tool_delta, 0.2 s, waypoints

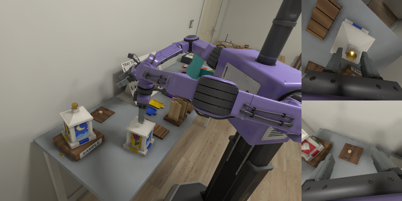R -122 465 906, -78 62 -1, -2 0 100, 90. L 16 498 654, 0 100 0, -13 0 -99, 46. Base. Camera 694, 6 53 84, 99 -11 0

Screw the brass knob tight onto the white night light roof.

R500500500 L510499470500505489540 B500500500
